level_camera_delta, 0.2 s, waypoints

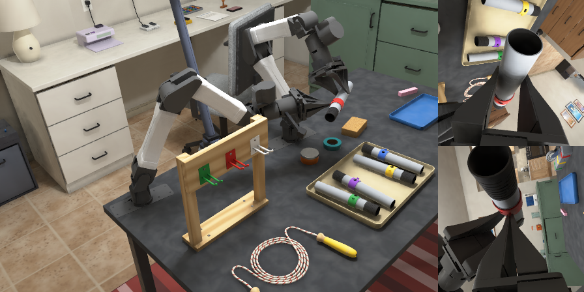R 278 643 1190, 97 -9 20, 8 100 5, 2. L 339 633 1241, 28 77 -58, 70 -58 -42, 31. Camera 877, -5 54 84, 100 8 0

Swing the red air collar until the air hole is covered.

R500495499508498515498 L500500500500500500490
